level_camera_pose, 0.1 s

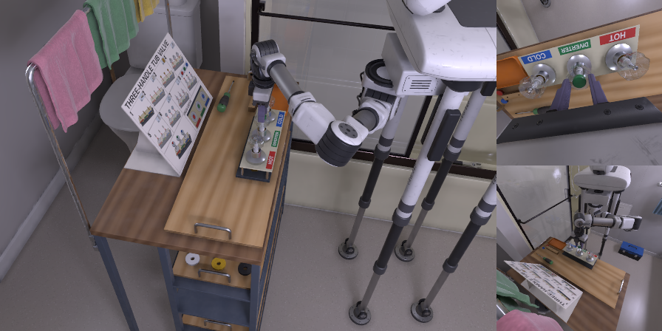R 60 932 1124, 0 100 0, -20 0 -98, 33. Camera 1096, 1 72 69, 100 -2 0
R515733531500600500480500402033

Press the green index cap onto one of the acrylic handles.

R515733531500600500480500402035
